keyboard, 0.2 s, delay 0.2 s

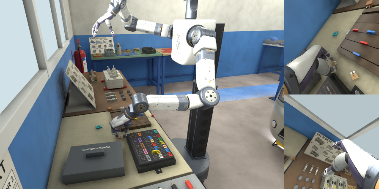R -241 91 1171, 0 100 0, -98 0 -19, 96, tips 15 -12 123, 21 106 124, 4 106 125, -13 107 122, -28 104 102. L -110 535 734, 0 100 0, 99 0 -15, 11, tips 15 -28 124, 15 -65 125, 6 -43 74, -10 -40 66, -21 -39 60. Base. Camera 1352, 0 39 92, 100 0 0

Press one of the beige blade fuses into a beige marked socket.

L> x1 thumb 0 -3 0 index 0 3 0
